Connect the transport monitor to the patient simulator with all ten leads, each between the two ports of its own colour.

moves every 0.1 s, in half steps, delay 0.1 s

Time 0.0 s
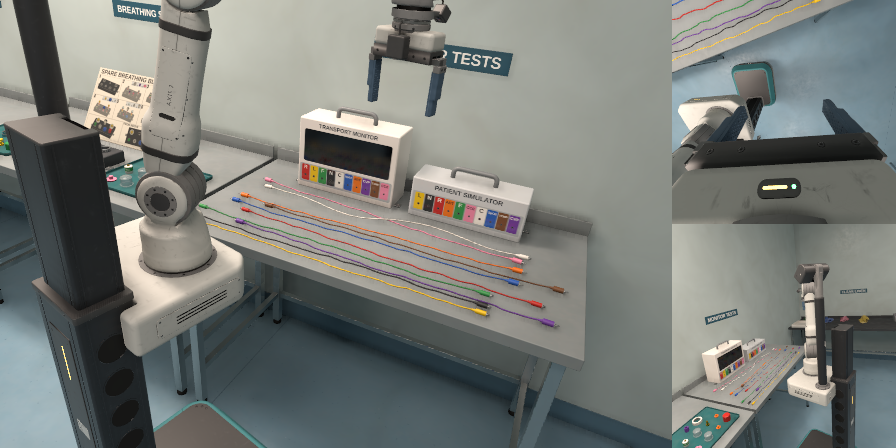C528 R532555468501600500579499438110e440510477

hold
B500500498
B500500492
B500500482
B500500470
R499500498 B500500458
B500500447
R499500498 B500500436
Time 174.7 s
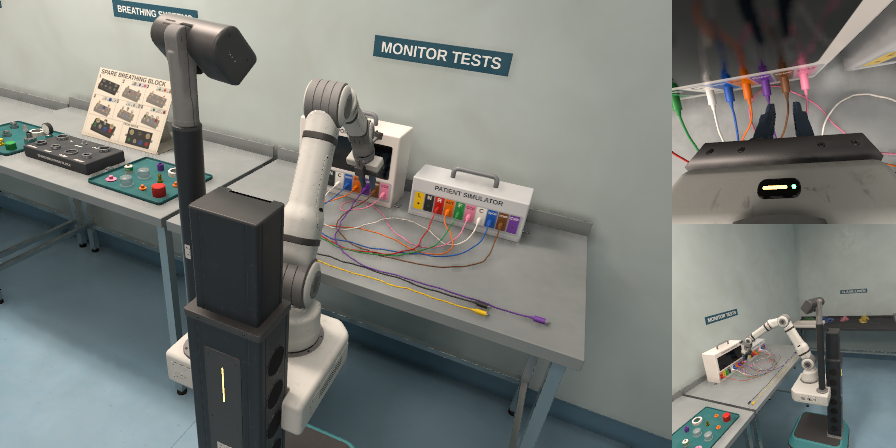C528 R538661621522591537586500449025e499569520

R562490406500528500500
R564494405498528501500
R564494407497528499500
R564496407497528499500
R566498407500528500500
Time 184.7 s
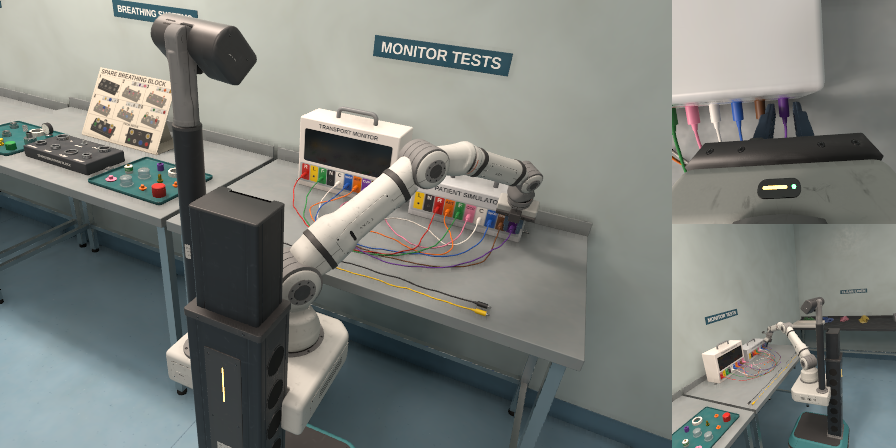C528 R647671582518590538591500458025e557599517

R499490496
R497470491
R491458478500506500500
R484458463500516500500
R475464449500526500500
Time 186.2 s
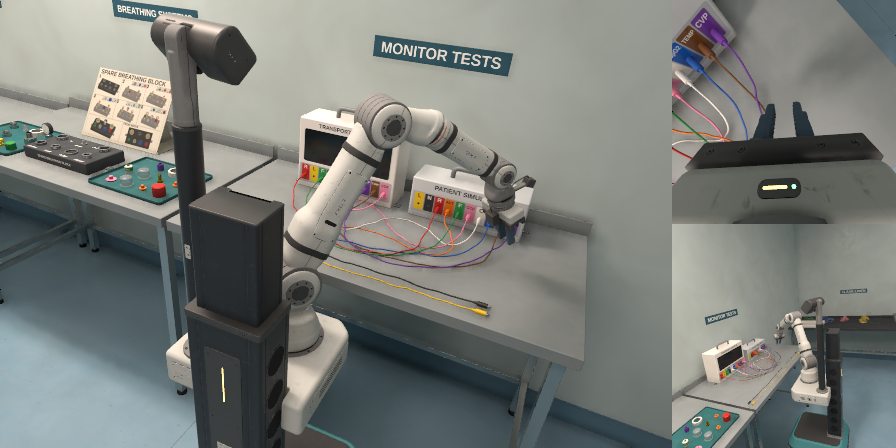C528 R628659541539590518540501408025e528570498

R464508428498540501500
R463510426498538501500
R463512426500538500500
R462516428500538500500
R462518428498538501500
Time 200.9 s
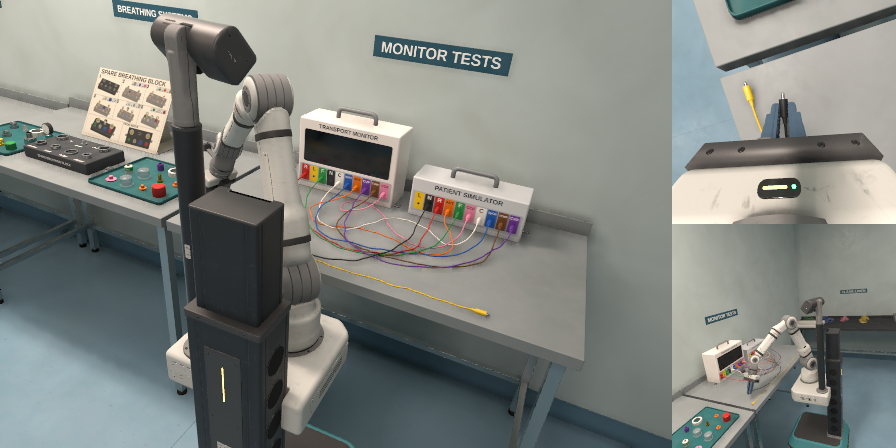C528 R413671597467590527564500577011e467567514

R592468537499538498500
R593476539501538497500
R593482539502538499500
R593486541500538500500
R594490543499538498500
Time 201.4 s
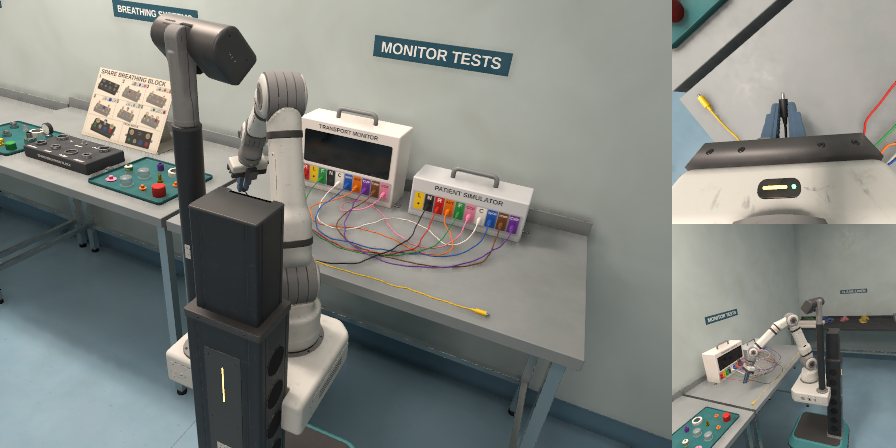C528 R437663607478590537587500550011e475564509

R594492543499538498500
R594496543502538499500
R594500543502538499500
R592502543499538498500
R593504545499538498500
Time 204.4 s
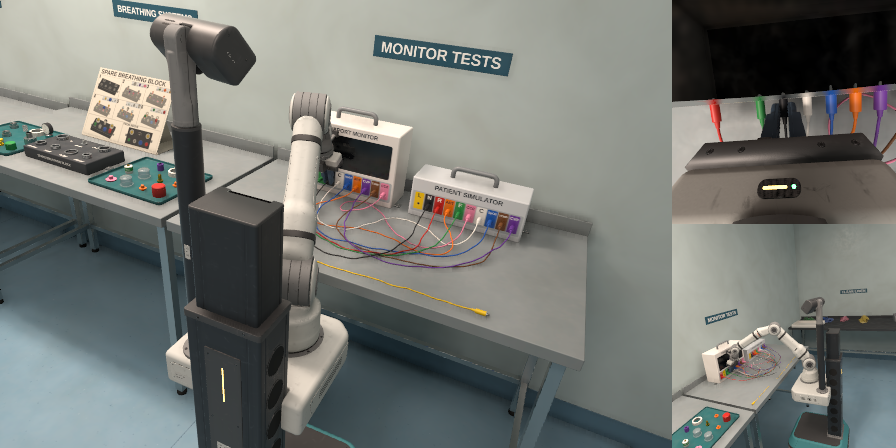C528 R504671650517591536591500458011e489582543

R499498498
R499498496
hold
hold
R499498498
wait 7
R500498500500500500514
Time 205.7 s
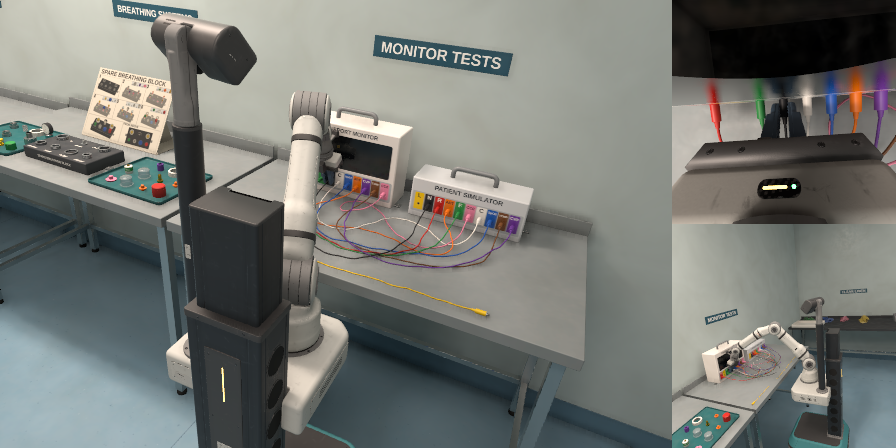C528 R504671650518591538591500458011e489581542

hold
hold
hold
R499496496
R494478489
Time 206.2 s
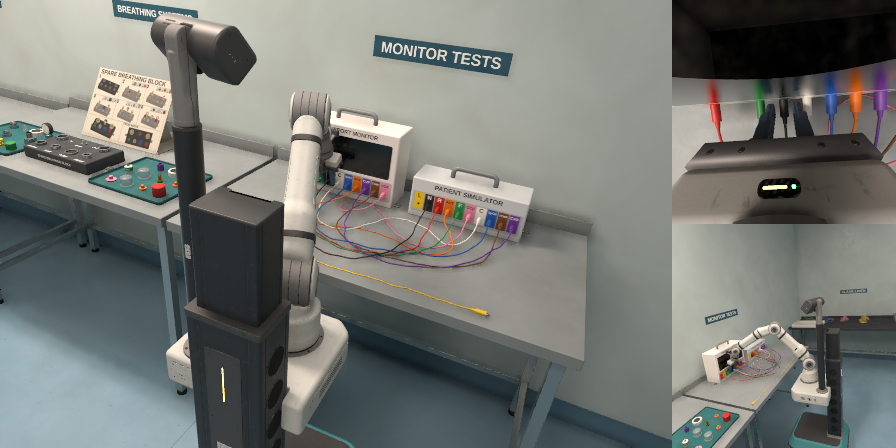C528 R504671650518591538591500458025e489581542

R487460481
R470454468500490500500
R450460457500478500500
R429468450500470500500
R417478445500466500500
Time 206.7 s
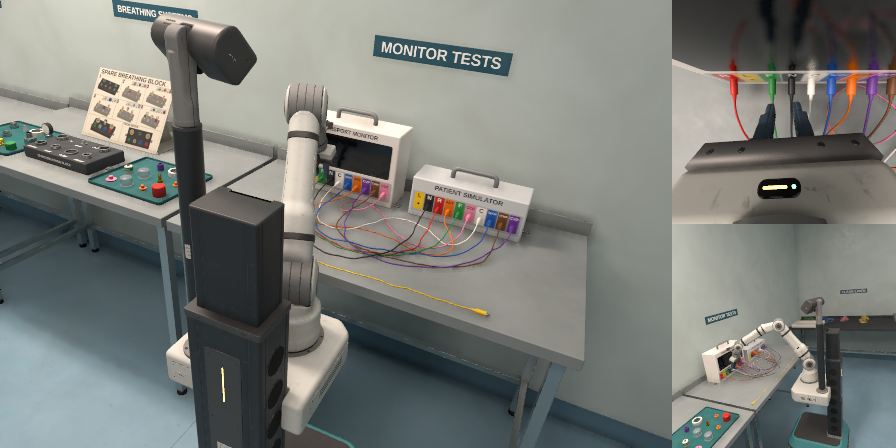C528 R495661642514590540595500468025e487575534

R411486447500462500500
R409490448498462501500
R405496449498462501500
R405498449498462501500
R405500449499462503500
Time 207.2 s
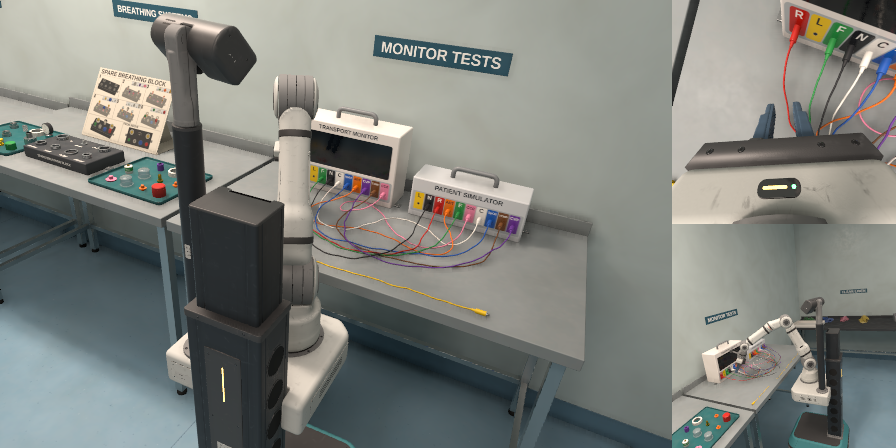C528 R471659627500591542600499503025e482567520

R406502451501462502500
R406506451500464500500
R404506452498464501500
R404508452498462501500
R406510451501462502500
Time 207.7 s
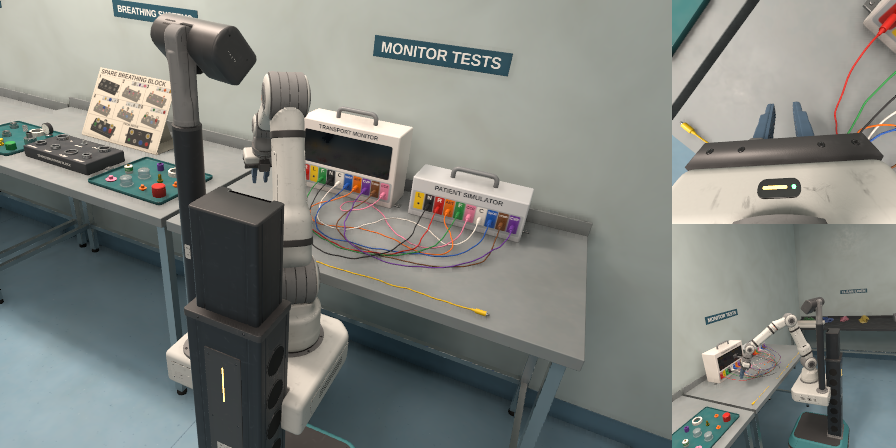C528 R445660614485591539593499537025e477565512

R406512451501462502500
R406514451498462501500
R407516453498462501500
R407520453498462501500
R408524452501462502500
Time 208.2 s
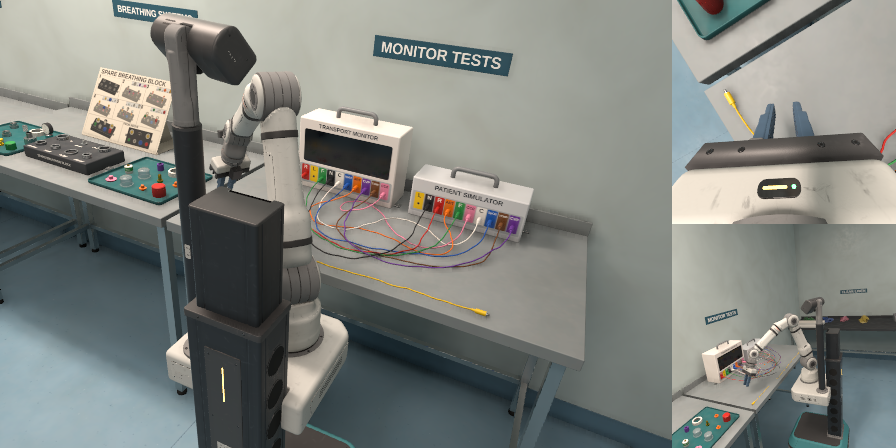C528 R419664600472591531574500567025e472565509

R411528454501464502500
R419532457498466501500
R431534464498468501500
R451536474501476502500
R472532484501484502500
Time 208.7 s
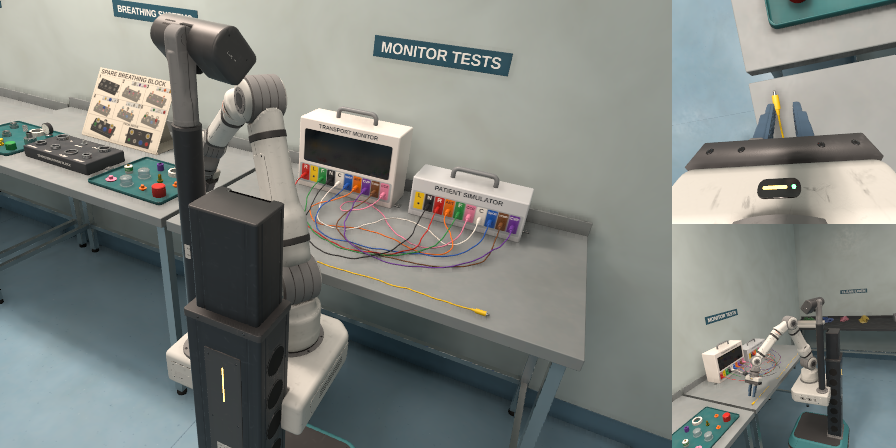C528 R397672589464591521549500587025e463567513

R487518494
hold
hold
hold
R500516500500498500500
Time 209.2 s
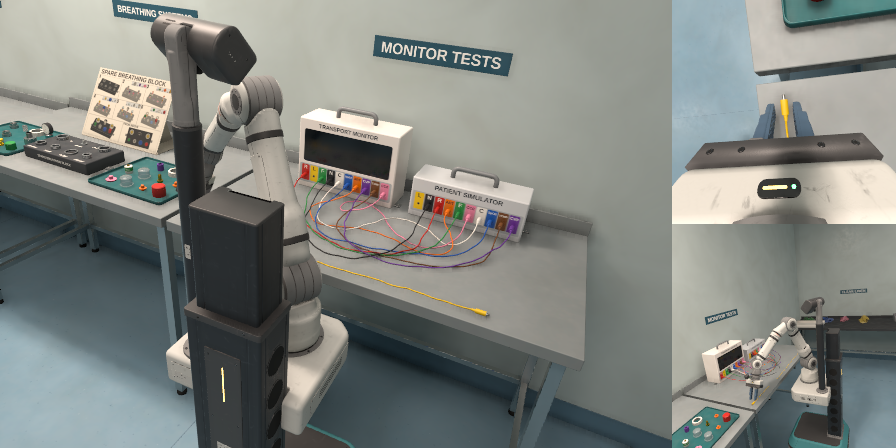C528 R395675588462591519545500589025e461569515

R500530500500496500500
R501534502
R501526502
R500514500
R500508500
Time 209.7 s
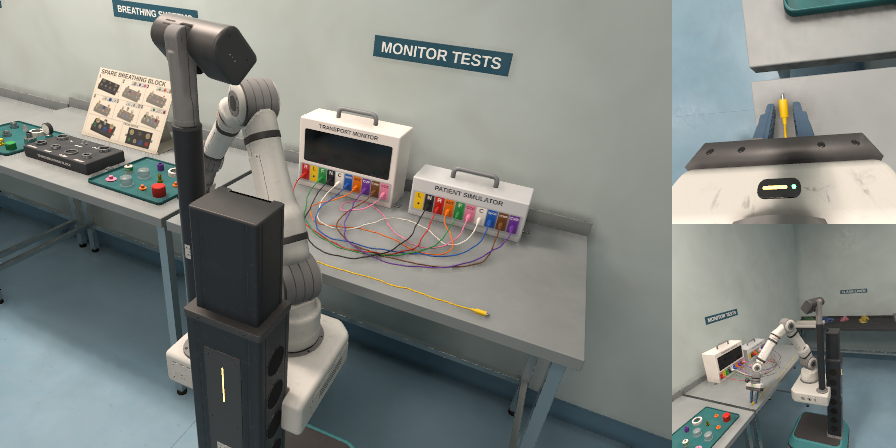C528 R395682588462591518543500590025e459571518

hold
hold
R500502500500500500475
hold
hold
hold
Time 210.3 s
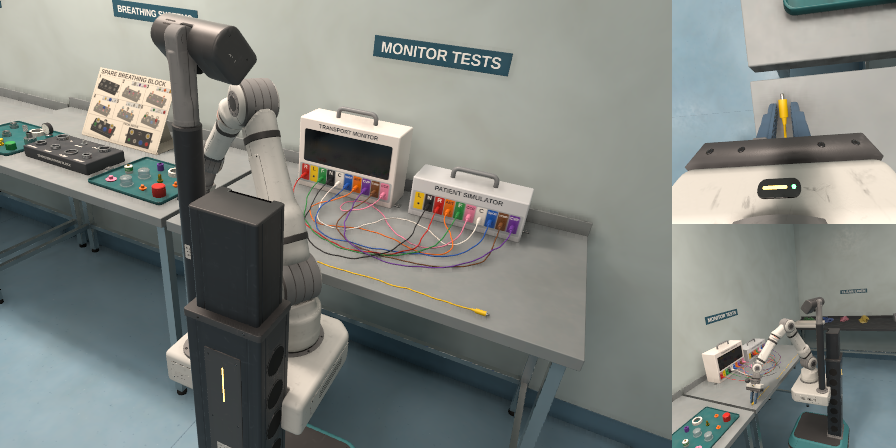C528 R395682588462590519543500590014e459571518

hold
hold
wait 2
R506482511500510500500
R513462527499520498500
R525452551500530500500
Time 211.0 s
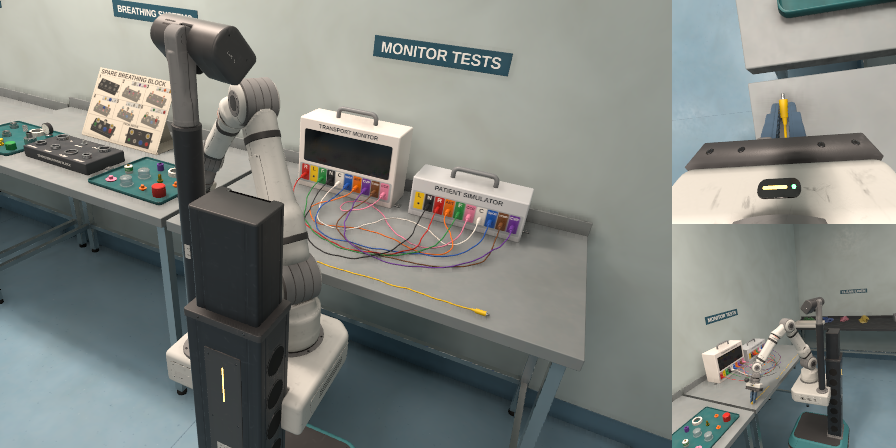C528 R396680590463591521548500588011e459570518

R534456571500536500500
R543462585500538500500
R547468592500538500500
R552474594500538500500
R554480594502538499500
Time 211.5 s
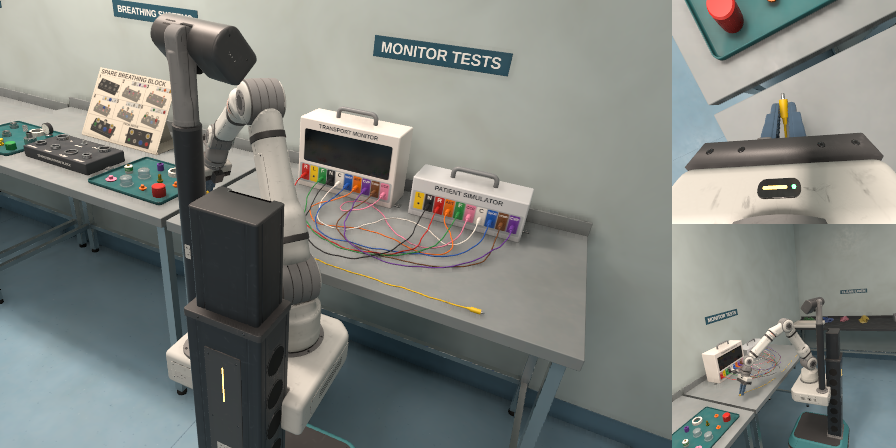C528 R406669611471591531574501567011e462571521

R557482591502538499500
R562486587500538500500
R569488582500538500500
R574490579502538499500
R582492570501538497500
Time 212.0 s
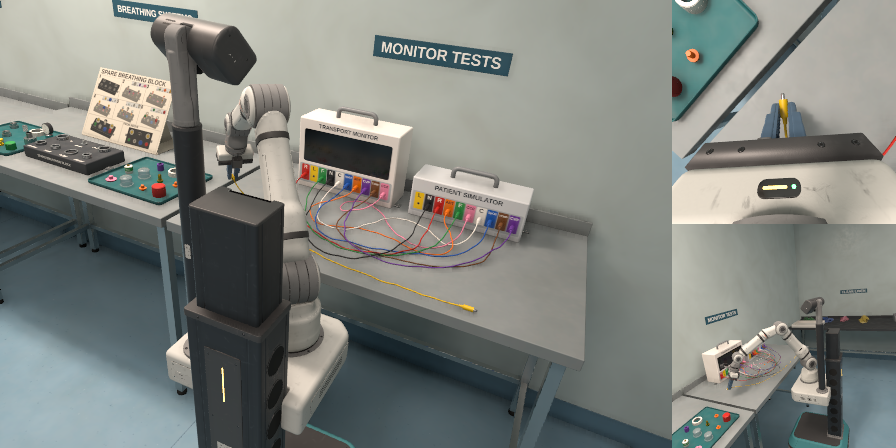C528 R424665635484591539593501537011e464576531

R591492558501538497500
R599494543502538499500
R604498529500538500500
R608502515500538500500
R609504504500538500500
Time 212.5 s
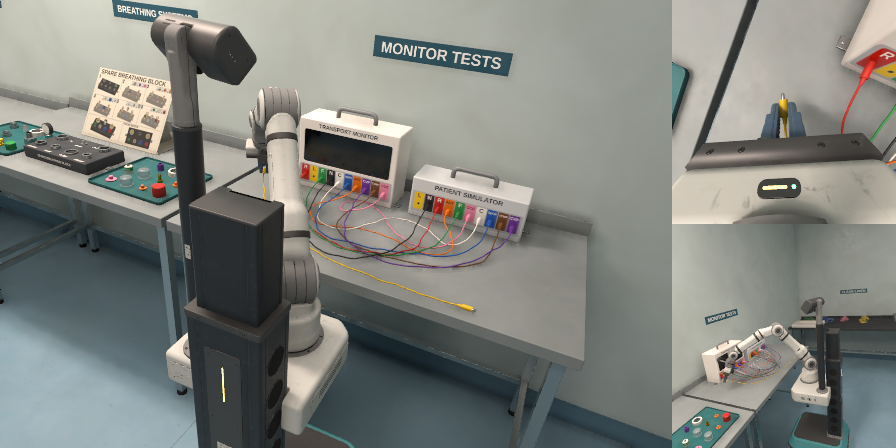C528 R450664647499591542600500501011e471579538

R609506498499536498500
R606510497499536498500
R597516502500536500500
R585520510502532499500
R563524517499526498500
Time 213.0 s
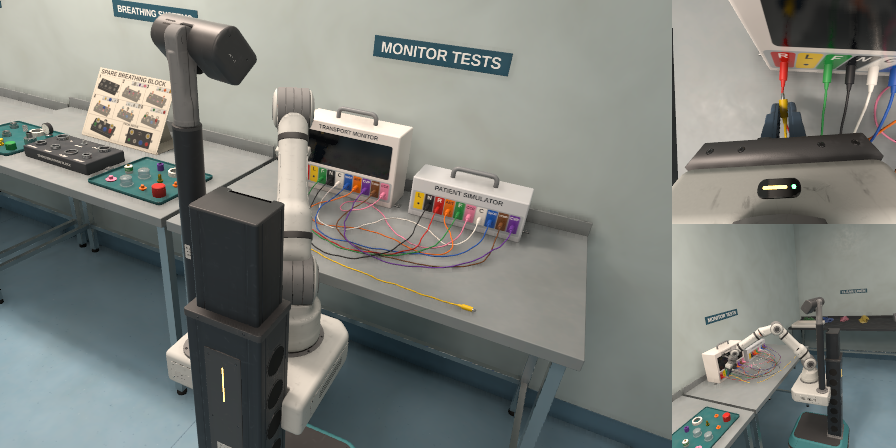C528 R478667648513591540595501468011e479579539

R539524521499518498500
R518514515
R506504504500502500500
hold
hold
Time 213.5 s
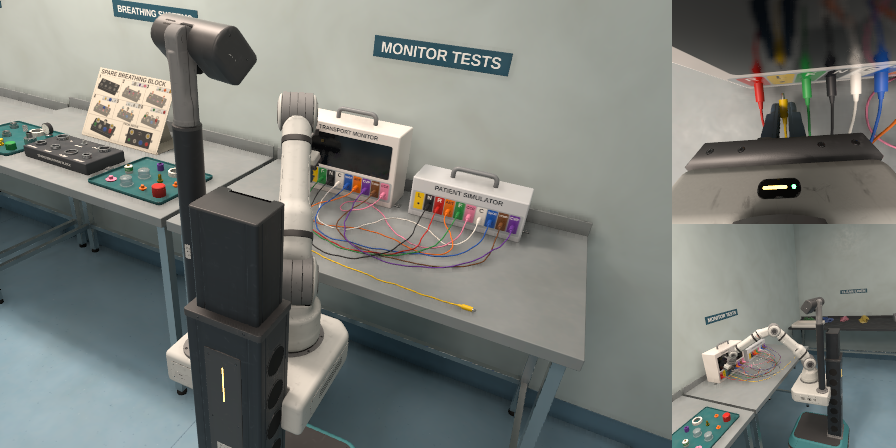C528 R486671651518591538591500458011e481582544

R506498511
R511498520
R511500520
R507500515
R506498511
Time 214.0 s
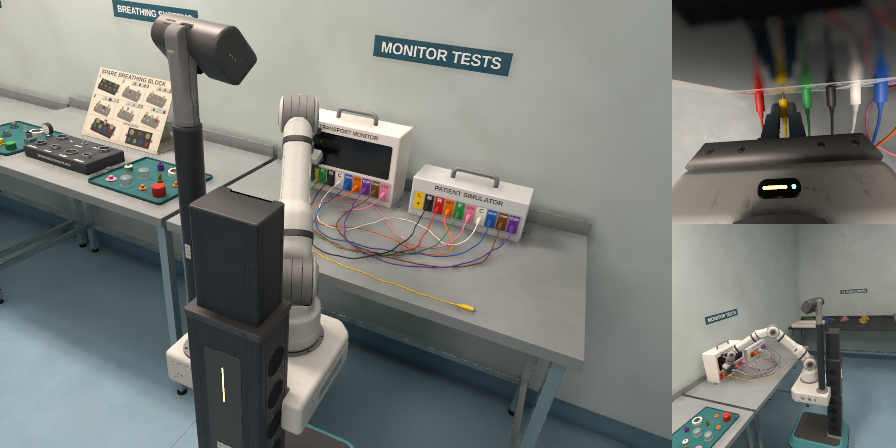C528 R487671655518591538591500458011e482584546

R506498511502500499500
R507498515
R508498516
R511498520
R512498523
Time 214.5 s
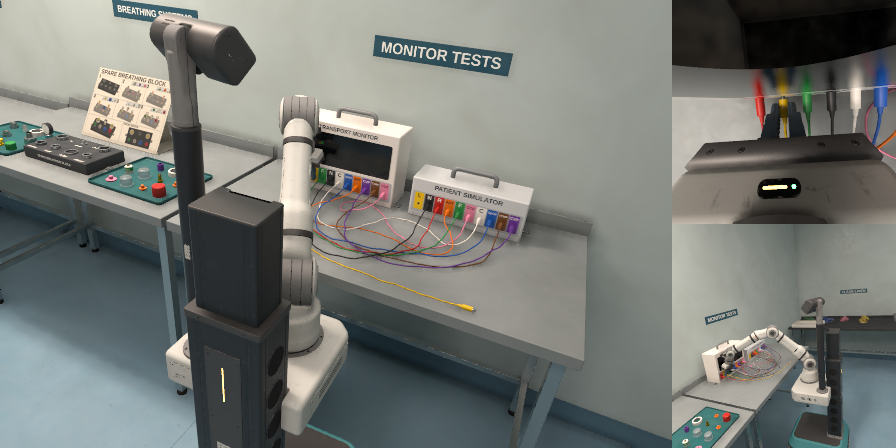C528 R488671656517591536591500458011e482586548

hold
hold
R504498507
R500498500
hold
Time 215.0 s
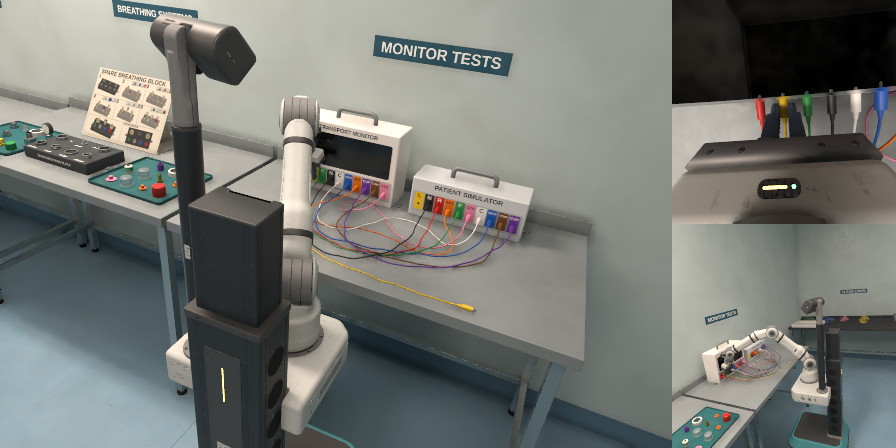C528 R488671657517591537591500458011e483587548

hold
R500498500500500500514
hold
hold
hold
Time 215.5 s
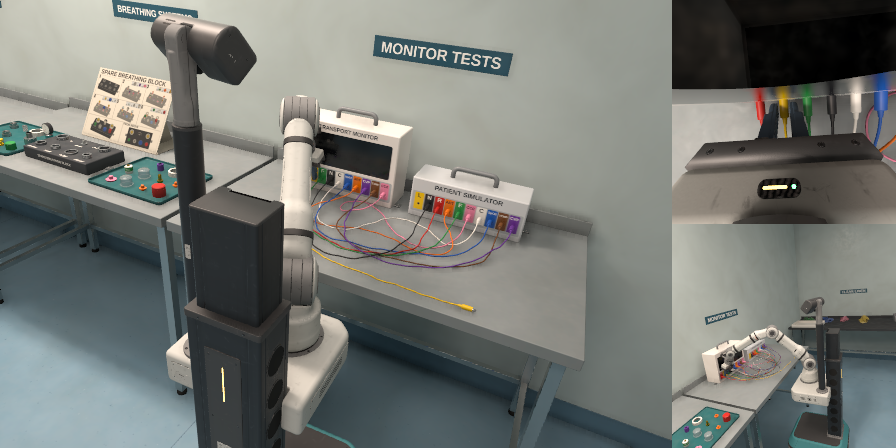C528 R488671657518591538591500458020e483586548

R499496498
R497480491
R496462480500502500500
R505456458500508500500
R519462435500514500500
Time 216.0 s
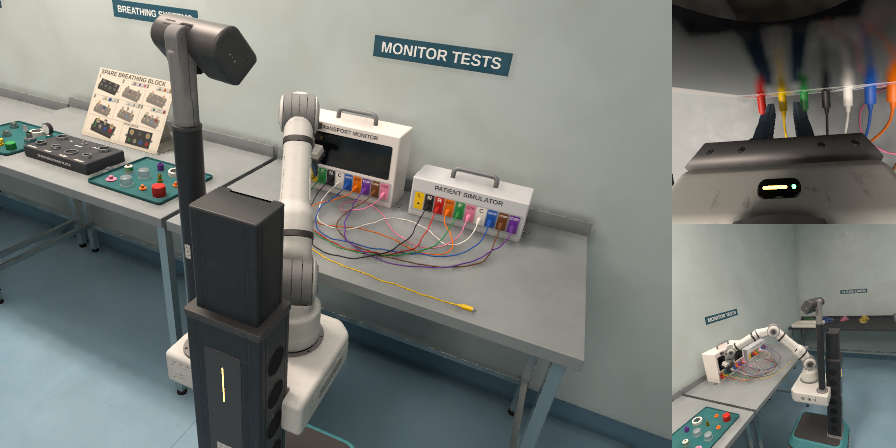C528 R488666654518591538590500456025e482584545

R536470417500520500500
R547478407500524500500
R557486403500526500500
R558490403499526498500
R561492404497526499500
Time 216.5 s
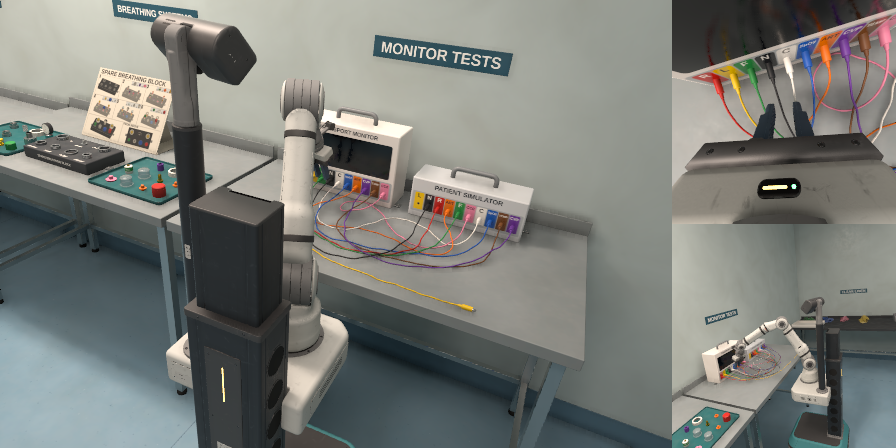C528 R500659630526590534579501439025e485571527

R562494406498526501500
R564496405498526501500
R561498404500526500500
R562500406499526498500
R564500407497526499500
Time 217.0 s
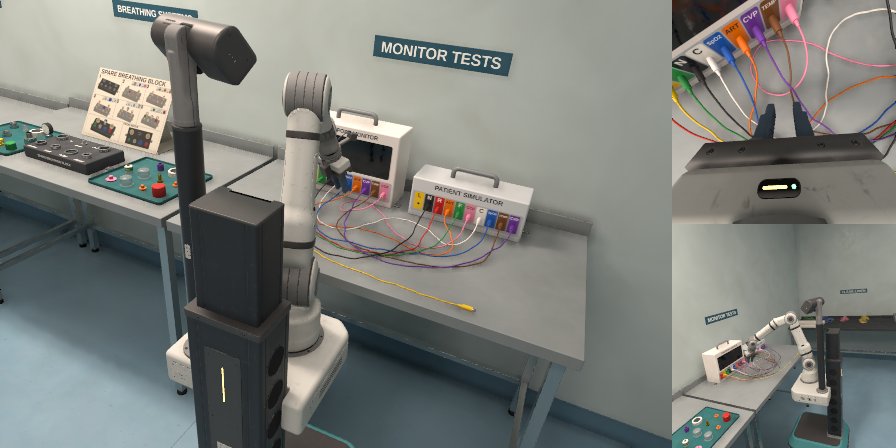C528 R517658604533591527562501422025e488563509

R564502407498528501500
R564502405500528500500
R564502405499526498500
R564502407497526499500
R564504407498526501500
